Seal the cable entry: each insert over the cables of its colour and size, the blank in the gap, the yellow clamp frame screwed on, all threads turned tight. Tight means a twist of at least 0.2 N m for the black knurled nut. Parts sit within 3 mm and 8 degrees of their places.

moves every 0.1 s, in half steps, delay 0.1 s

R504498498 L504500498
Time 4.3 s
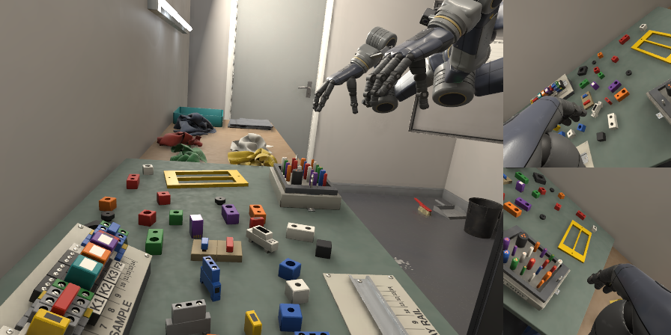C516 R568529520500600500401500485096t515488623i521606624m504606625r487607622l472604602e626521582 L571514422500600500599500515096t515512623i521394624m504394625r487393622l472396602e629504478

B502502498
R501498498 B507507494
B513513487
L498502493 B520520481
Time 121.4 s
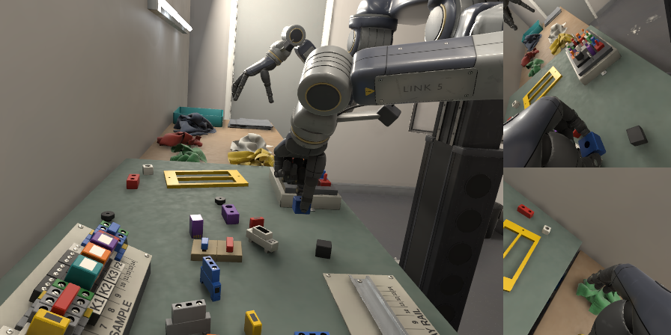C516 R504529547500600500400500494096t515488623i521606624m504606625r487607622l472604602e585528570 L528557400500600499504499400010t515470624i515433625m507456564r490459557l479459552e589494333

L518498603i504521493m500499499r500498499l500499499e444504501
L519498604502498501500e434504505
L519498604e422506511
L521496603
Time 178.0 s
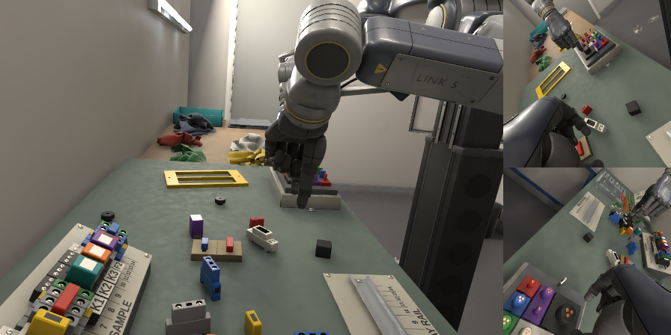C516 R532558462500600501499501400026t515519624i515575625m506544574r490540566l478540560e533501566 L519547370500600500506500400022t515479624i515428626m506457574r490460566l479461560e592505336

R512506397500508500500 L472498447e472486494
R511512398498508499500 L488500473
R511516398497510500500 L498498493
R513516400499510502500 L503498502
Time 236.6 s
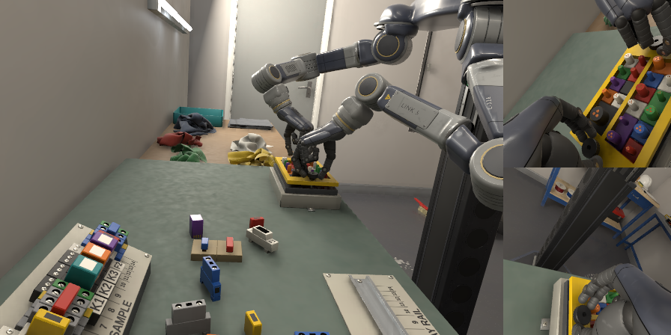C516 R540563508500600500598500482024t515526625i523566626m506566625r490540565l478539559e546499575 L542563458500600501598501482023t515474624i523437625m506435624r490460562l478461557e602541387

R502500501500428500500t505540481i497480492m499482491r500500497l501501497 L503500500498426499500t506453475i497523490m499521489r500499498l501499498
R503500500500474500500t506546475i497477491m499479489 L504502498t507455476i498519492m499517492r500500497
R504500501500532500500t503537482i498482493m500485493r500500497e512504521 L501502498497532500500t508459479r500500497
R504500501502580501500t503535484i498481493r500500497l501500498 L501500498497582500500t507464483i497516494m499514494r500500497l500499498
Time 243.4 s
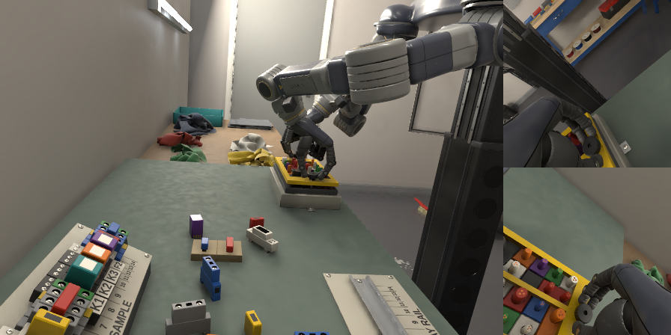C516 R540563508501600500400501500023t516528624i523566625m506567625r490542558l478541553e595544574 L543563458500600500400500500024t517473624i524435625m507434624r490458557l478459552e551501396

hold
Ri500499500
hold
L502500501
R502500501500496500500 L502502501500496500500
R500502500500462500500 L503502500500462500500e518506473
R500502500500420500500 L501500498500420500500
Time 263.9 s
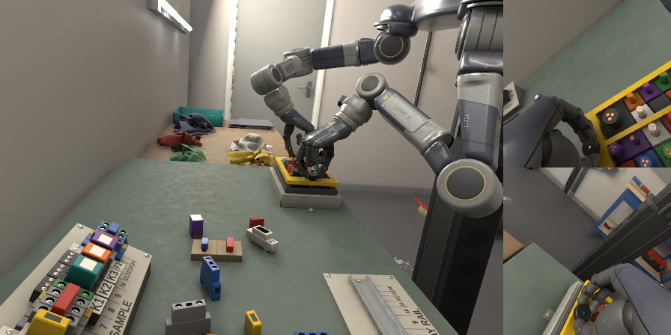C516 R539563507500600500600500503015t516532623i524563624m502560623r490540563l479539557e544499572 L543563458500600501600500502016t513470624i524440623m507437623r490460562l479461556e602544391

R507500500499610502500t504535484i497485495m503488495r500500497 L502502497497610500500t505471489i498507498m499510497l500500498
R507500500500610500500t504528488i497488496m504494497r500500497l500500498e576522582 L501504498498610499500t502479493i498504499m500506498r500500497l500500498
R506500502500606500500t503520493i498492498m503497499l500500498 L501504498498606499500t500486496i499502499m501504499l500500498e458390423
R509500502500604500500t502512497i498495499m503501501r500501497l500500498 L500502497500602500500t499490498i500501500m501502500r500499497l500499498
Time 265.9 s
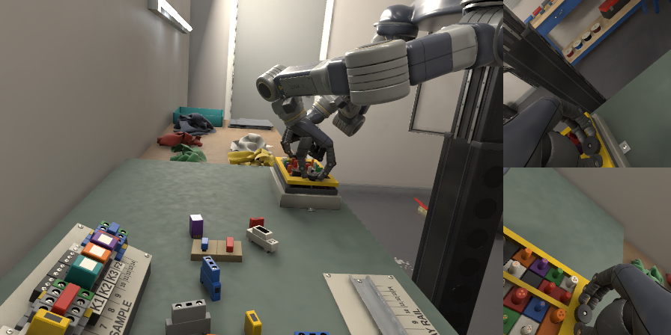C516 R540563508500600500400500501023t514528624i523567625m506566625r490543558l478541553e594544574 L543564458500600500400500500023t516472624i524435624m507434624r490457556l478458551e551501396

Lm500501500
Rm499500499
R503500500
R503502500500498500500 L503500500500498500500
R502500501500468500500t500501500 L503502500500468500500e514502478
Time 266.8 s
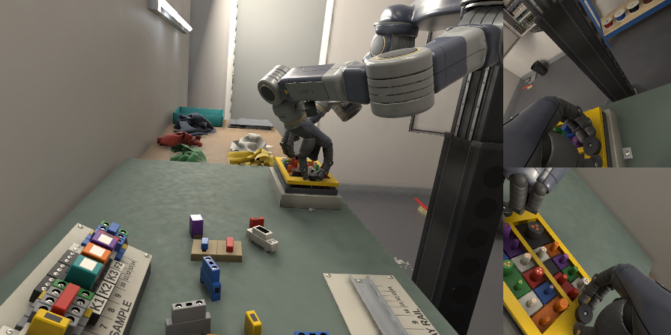C516 R540564508501600501416501445022t514528624i523565625m505566624r490543558l478541553e592527593 L543564458500600499417499445023t516473624i524435625m507436624r490457556l478458551e561505384

R502498501497412500500m501500501 L501498498500412500500t501499499i500501500e568518443
R500496500497440500500 L502500501501440498500m499499500
hold
L502500501500496500500
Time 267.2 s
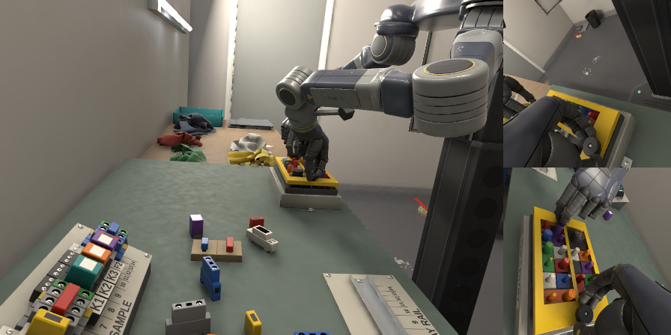C516 R540563508500600501447501415022t514528624i523565625m506566625r490543558l478541553e585511601 L543563458501600500448501415022t516472624i524435625m506436624r490457556l478458551e570508376

Rt501499501i500500501m500499501r500498508l501498507 Lt499502501i500500501m500499502r500502507l501502507
Ri500497501m500496501 Li500502501m500501502r500502510l501503508
Rt501505499i500499500m500498500 Lm500502502
Rt503531489i498487496m499487494r500500501l501501500 Lt501481495i499509498m500506498r500500503
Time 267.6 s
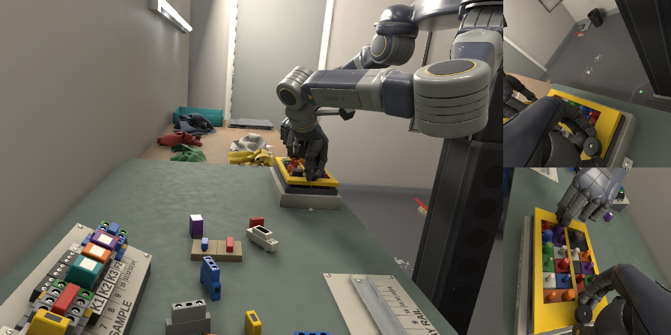C516 R540563508500600500447500415022t515528625i524564626m506565626r490541565l478539559e585510601 L543563458500600500448500415023t515474624i524436626m506437625r490460565l479461559e571508376

Rt506544477i497480491m499480489r500500497l501501497 Lt504459482i497520492m499517491r500500498l500499498
Rt505539481i498482493m499482491 Lt507450471i496526488m499523487l501500497
Rt506539480i497481492m499480490r500500497l501500497 L502500501500504500500t505458478i497522490m499518490r500500497l501499497
R501500498500530500500t506537482i497482493m499481491r500500497l500500498 L502500501500532500500t504464484i497519492m500515493r500500497l501499498
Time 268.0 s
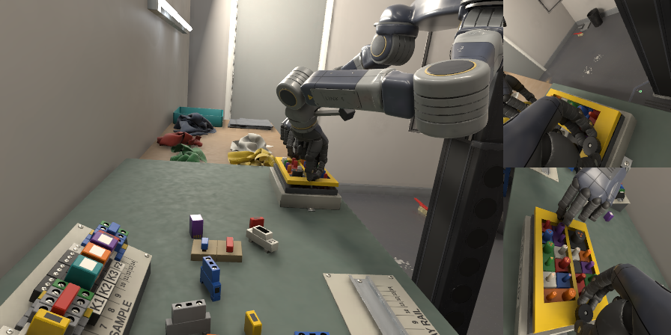C516 R540564508500600500447500415016t514532624i524562625m506564625r490541563l479540556e585510601 L543564458501600500447500415015t516469624i524438625m504440624r490460563l479461557e570508376

R501500498500566500500t505533485i497485494m500484493l500500498e540588463 L503500502502566501500t503467485i497517493m501513494l501500498e443484542
R501500498500590500500t505527489i499488496m500487495r500500497l500500498 L503500502502590501500t501472489i495514495m501511496r500500497l500500498
R497498500502604501500t504521493i499492498m499489496l500501498 L503500502500604500500t497479493i496511497m501506498l500500498e425474574
R496498502500610503500t505516495i499496499m499491497r500501497l500501498 L503500500498610499500t492487496i497508498m502502499r500499497l500500498
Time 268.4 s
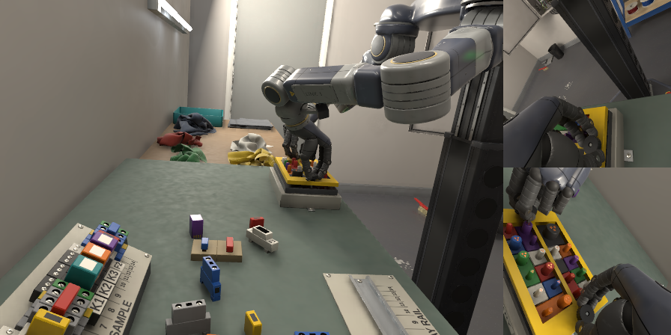C516 R540564507501600500408501460016t512532624i525561624m506565625r490540559l479540554e593532589 L542564458500600501408500460015t521469624i525436626m505443623r490460560l479460554e557504388

R496496502500612503500t506512496i498498499m500492497l500501498 L505500496497612500500t491491497i498507498m502497501r500499497l500499498e437468580
R500498500502590501500t507510497i498498499m500495498r500501498l500501498 L505500494499590502500t491494498i499507498m502495502l500499498e453462562
R504498498503548500500t509509498i498498499m500497499 L502498491500548500500t495496498i499506498r500499498e476472532
Rt510512497i499494498m500497499r499501499 Lt500493498i499510497m500499500r500498499l500499499
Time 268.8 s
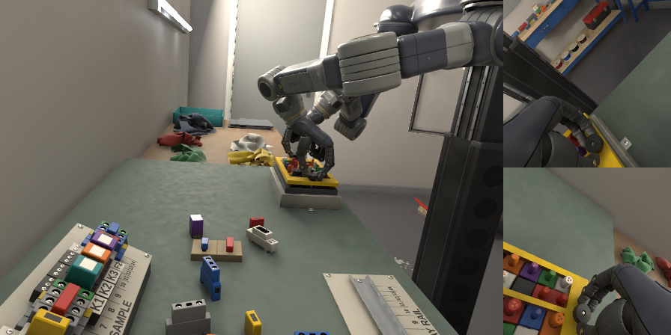C516 R540563508500600499402500521017t510531624i524564625m506563625r490541557l478541551e595548566 L543564458500600500402500520018t512469623i524435626m507438625r490459557l478459552e548498400

Rt510520494i498489497m500492497 Lt503488497i498512496m499505498
Rt508529489i498484495m499487495 Lt505481494i498514495m499509496
Rt503516495i498492497m500493497 Lt503489497i499508498m500505498
Rt500501500i499500500m500499500r501500500 Lt500499500i500501500m501499500r500501500
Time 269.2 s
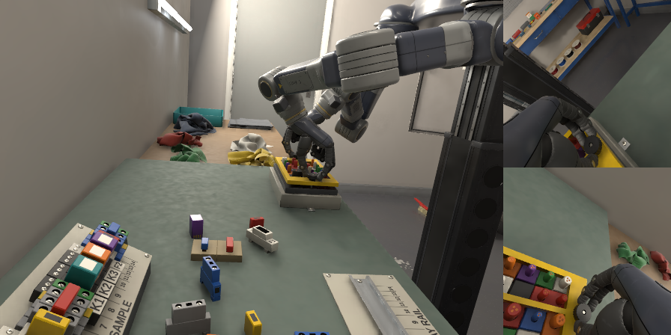C516 R540563508500600500402500522017t515531624i524563625m506563625r490542556l478541551e594548565 L543564458500600500402500521016t511469623i523436625m506439624r490457556l478458551e548498401

Rt499498500i500502500m501502500 Lt500502500i500498500m501497501
Rt500497500i500503500m500503500 Lt500503500i500497500m500496501
Rt500496500i500504500m500504500 Lt500504500i500496500m500496500
Ri500504500m500504500 L501500498t500504500i500496500m500496500
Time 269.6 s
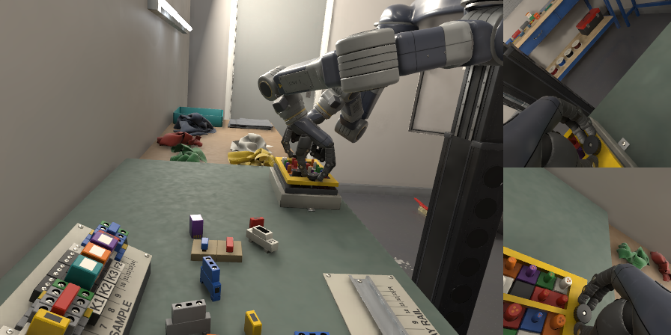C516 R540563508500600500402500521024t514527624i524567625m506566625r491542557l478541551e594548565 L543564458500600500402500521023t511472623i524433626m506435625r490458556l478458551e548497400

R503500500t500497500i500502500r500499501l500500501 Lm500496500
Rt501498500i500501500m500502500r499499502l500499504 Lt500501500m500498500
Rr499499506l500499503 Lt502501501m500498500r500501504l500501501
Rt501499500m500501500l501498505 Lt503501501l501502505
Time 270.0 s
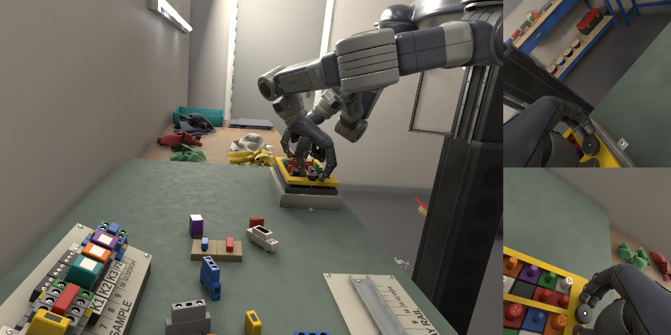C516 R540563507500600500402500521029t514525624i524569625m506569625r490541558l478541553e594548565 L543564458500600500402500521029t511475623i524430626m507431625r490458556l478458551e548497400

R500500500500478500500t501503500i500499500m500499500r500499507l501499506 L503498500500480500500t504498501i500502500m500502500r500502509l501502508
R500500500500436500500t501510498i500496499m500496499r500500503l501499503 L503500500500436500500t503499500m500501500e526516459
R502500501500404500500t501504500i500498500m500498500r500500503l500500503 L503500500500404500500
R506500502500392500500t500499500i500500501m500500501 L503498500500392500500e562526421
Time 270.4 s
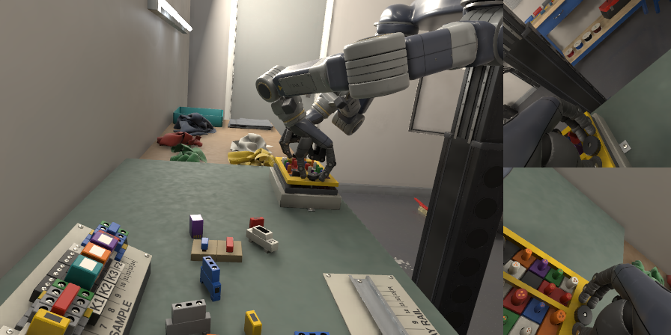C516 R539564507500600501401500490024t516528624i524567625m506567625r490540565l479539558e593543575 L543564458500600500401500490027t515474624i524432626m507432625r490460565l479461559e550499396

R506500502498394499500t498497501i500502501m500501501 L503498500500394500500
R503498500498400499500m500501500 L501500498500402500500e570518430
R501498498497412500500t500499500 L499500502502414501500m499500500
R498498499497448500500 L498500503502446501500
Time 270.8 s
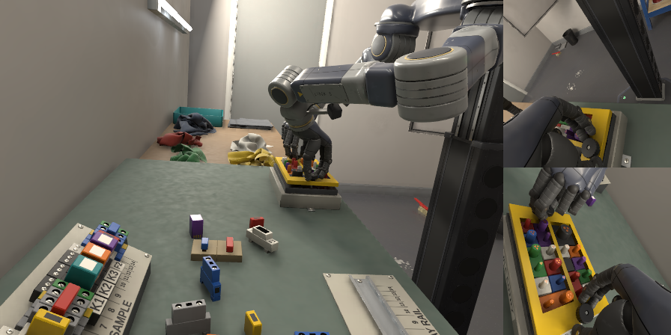C516 R540564507500600501441501419028t515525625i524568626m506568625r490540566l478539560e586512600 L543563457500600500441500420026t515474624i524432626m507434624r490460566l479461559e568505377

R496498502497482500500 L496502505
Lm499497501
Rt500504500i500496500m500496500 Lt500497500i500505500m500502501
Rt500505500i500494500m500495500 Lt500496500i500506500m500503501
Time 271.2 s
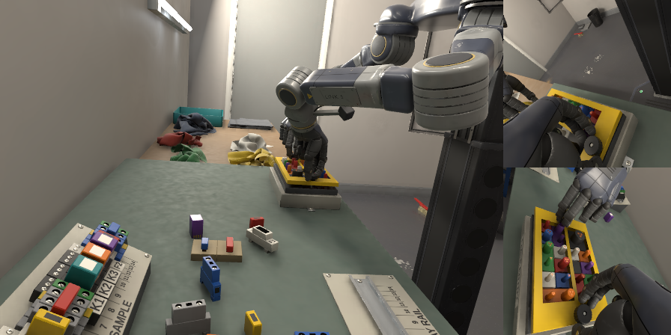C516 R539563508500600500448500415026t515526624i524567626m506568625r490540566l478539560e585509601 L542563458500600500448500415025t515474624i524433626m506435624r490460566l479461559e570506375

Ri500495500
Rt501510497i499495498m500496498l501500499 Lt501491498i499505498m500503499
Rt503530488i498486495m499487494r500500497l501500498 Lt503471489i498514494m500511494r500499498l500500498
Rt506544476i497478490m499480489l501500497 Lt504466485i497517493m500513493r500500497
R503498500500506500500t505541479i497480492m499482491r500500497 L503498500500506500500t504474490i498513496m500509496l501500497
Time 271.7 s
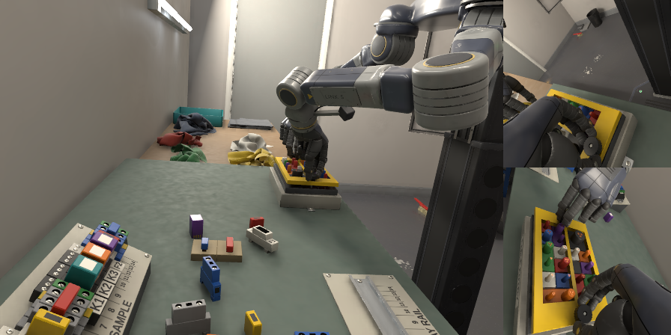C516 R540563508500600500448500415018t515530624i524563625m506564625r490540566l479539559e585509601 L543564458500600500447500415018t515471624i524437625m506439624r490460565l479461559e570506375

R504500498500538500500i496479491m500481491r500500497l501500497 L503498500500538500500t504470488i498516495m499512495r500500497e466488525
R502500497500572500500t504537482i495482493m500482492r500500497 L503498500500572500500t505468486i498518494m499513494r500500497l501499498
R501498498500594500500t506533485i496484494m500485493l500500498 L504500501500592500500t503466485i497520493m499515494r500500497l500500498e428480566
R500498500502604501500t508527489i498488496m499487495r500500497l500500498 L506500499500604500500t500467486m500513495r500500497l500500498
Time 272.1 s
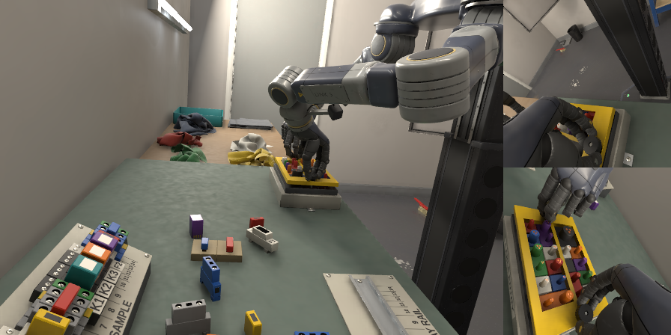C516 R540564507501600500421500438015t509532623i524560624m506564625r490540561l479539555e592525594 L542564458500600500421500439016t520469624i525436625m506441623r490460561l479460555e560503384

R496498502502610501500t513519494i499493498m500489496l500500498 L505498496497610500500t495472489i497517494m500507497l500500498e432474581
R496496502502612501500t514514496i499496499m500492497r500501497l500501498 L505498494497612500500t494477491i498515495m501502499r500499497l500499498e441468578
R502496501502584501500t515510498i498497499m500495498l500501498 L506498492498584499500t490484495i498512497m501497501l500499498e461476558
R506498495502538501500t513508499i498497499m500499500r500501498 L504498488498538499500t492490497i498511497m501492503l500499498
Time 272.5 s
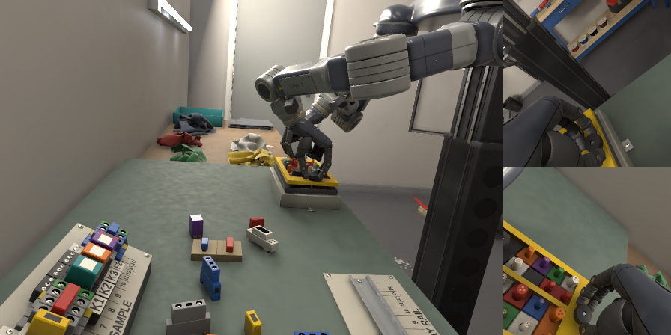C516 R539564508500600499400500505015t507531623i525561625m506561624r490540559l479540553e593544574 L542564459500600501400500504013t520468624i524434626m505447622r491460559l479460553e549499397

Rt511505500i498496499m500503501r500501499l500501499 Lt499495499i499510498m501491504r499499499
Rt509508498i498492497m500501500 L501500488499502502500t502498500i500508498m500494502l500499499
Rt508512497i498490497m500497499 Lt503498499i500506498m500498500
Rt504506499i499495499m500498500 Lt502498499i499502499m500501499
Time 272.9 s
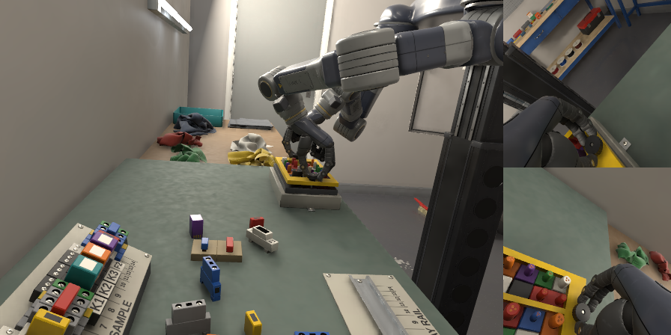C516 R540563508500600500402500522018t513531624i524564625m506563624r490542557l478541552e593548567 L543564458500600500402500521017t510469624i524436626m506438626r490459557l478459551e547497401

Rt499500500i500501500m500499500l500499500 Lt501499499i499498500m500502499r501500500l500501500
Rt500498500i500502500m500502500 Lt501500500i499497500m500500499
Rt500497500i500503500m500503500 Lt501502500i500496500m500498500
Rt501496500i500504500m500504500 Lt501503500i500496500m500497500
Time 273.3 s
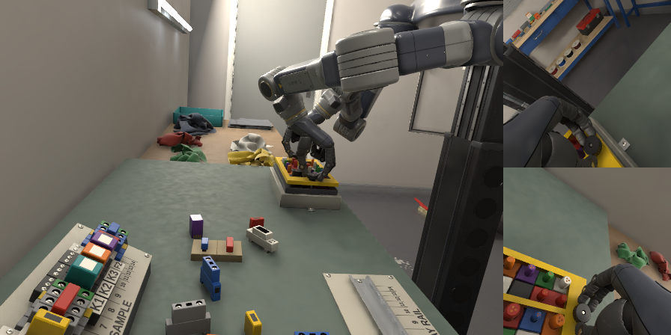C516 R540563508500600500402500522022t512528624i524566626m506564625r490542557l478540552e593548567 L543564458500600500402500521021t510471623i523433626m506437625r491459557l478459551e547497401

Rt502495500i500504500m500505500r500499502l501500502 Lt502506500i500495500m500493500r500501502l501500501
Rm500506500l501499503 Lt503505501i500498500m500492501r499501504l501501505
R503500500500500500500t502498500r500499506 Lt504503501m500494501
Rm500501501r500499504l500499505 L502498501m500498501r499500506l500501503
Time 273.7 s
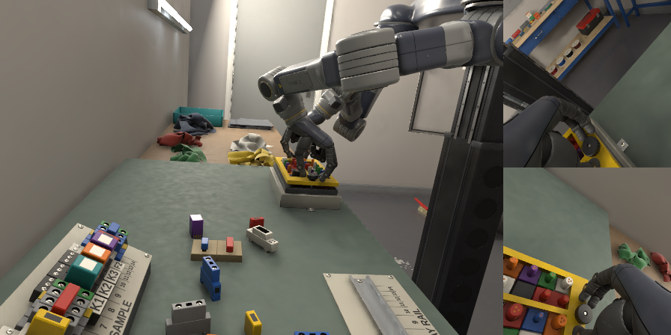C516 R540563507500600500402500521031t514524624i524570626m506570625r490540560l479539554e593548567 L543564458500600500402500521032t513476624i523429626m506429625r490460560l479460555e548497400

Rt501501500i500498500m500501501r500500506 Lt502499501i500502500m500501500l500501505
R500498500500472500500t501504500m500499500l500500504 L502500501500472500500t501495499i500503499m500502499r500500504
R500498500500426500500t502515497i499492498m500494498r500501501l501501501 L503500500500428500500t502487497i500507498m500506498r500500501l500500501e530520453
R502500501500398500500t501506499i499496499m500496499r500500501l501500501 L503500500500400500500t500499500i500501500m500502500r500500502l500500501
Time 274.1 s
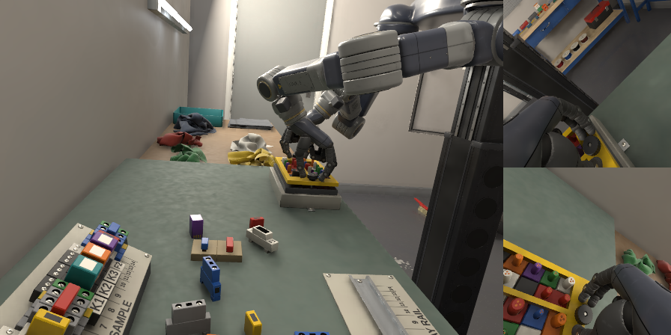C516 R539563507500600500400500506028t515526624i524568626m506570625r490540565l478539558e593546570 L543564458500600500400500506028t515474624i523432625m506430625r490460565l479461559e548498399

R506500502500392500500t500498500i500501500m500499500l500500501 L503498500500392500500t500503501r500500501e563524420
R503500502500396500500t498496501 L504498498500396500500t501505501
R502498501498402499500t498495501 L501498498502402501500e572516431
R500498500498418499500t499498501 L499500502502418501500t500501500
